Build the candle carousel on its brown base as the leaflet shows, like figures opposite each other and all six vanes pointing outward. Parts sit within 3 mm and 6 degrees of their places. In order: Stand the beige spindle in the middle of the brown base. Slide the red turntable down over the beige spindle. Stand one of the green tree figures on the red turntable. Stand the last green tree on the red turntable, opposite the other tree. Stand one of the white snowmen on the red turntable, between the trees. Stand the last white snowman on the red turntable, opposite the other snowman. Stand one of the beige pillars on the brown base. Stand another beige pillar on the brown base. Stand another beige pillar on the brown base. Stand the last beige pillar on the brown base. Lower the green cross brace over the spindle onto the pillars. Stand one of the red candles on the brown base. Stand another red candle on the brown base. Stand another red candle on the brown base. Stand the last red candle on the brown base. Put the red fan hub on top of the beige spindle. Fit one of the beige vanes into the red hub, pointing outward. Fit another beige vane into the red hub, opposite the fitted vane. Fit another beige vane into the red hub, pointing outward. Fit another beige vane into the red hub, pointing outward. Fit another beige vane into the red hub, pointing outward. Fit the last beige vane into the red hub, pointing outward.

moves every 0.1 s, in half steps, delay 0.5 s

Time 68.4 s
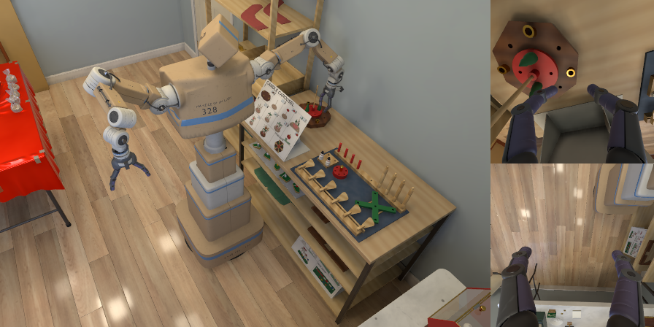C546 R388768485500600500585500552126t500426646i500574647e365686534 L620817674486599497531501405047t500532646i500468647e585712681

L483516382490448506500
L483518382490450504500
L483522386490452504500
L485524400490458504500
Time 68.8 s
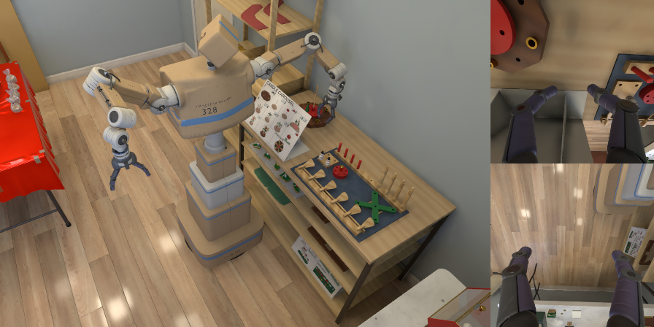C546 R388768485500600500585500552126t500426646i500574647e365686534 L617819649483598487563500422047t500532646i500468647e587719680

L487524418492464502500
L492518444494476500500
L494510468496486500500
L496504486498494500500
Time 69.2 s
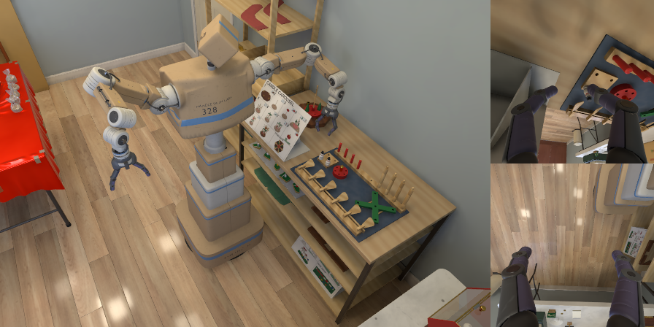C546 R388768485500600500585500552126t500426646i500574647e365686534 L614822624486596476586500450047t500532646i500468647e590735678

L498500496500496500500
L498498498
L498498500
hold
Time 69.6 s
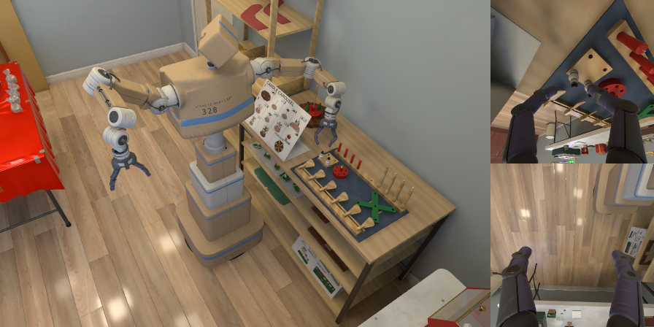C546 R388768485500600500585500552126t500426646i500574647e365686534 L612827607491594468596500473047t500532646i500468647e590750673

hold
hold
hold
hold
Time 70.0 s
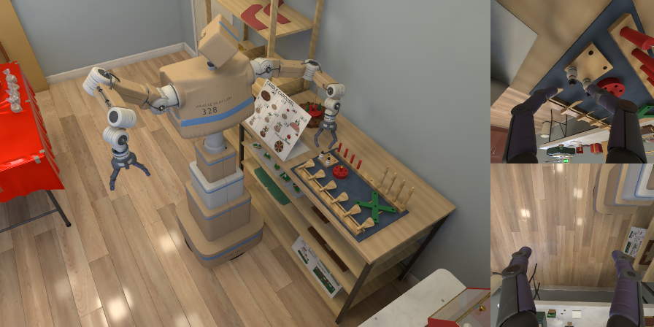C546 R388768485500600500585500552126t500426646i500574647e365686534 L612828605492594467597500476047t500532646i500468647e590751672

hold
L498498504
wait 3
L496502498t500495500i500505500
L496510496
L496522492t500495500i500505500
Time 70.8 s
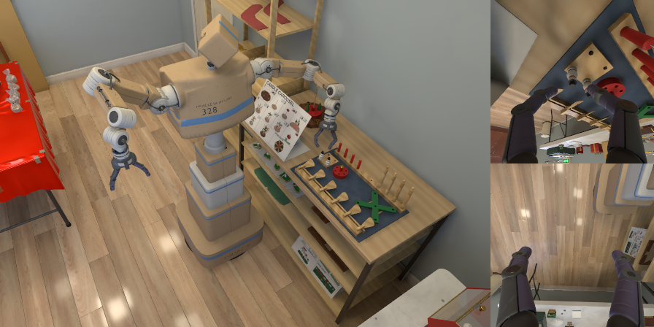C546 R388768485500600500585500552126t500426646i500574647e365686534 L612828605492594467597500476047t500532646i500468647e590751672

L496528492t500495500i500505500
L494532490t500495500i500505500
L496530490t500495500i500505500
L496522494t500495500i500505500
L498512496t500495500i500505500
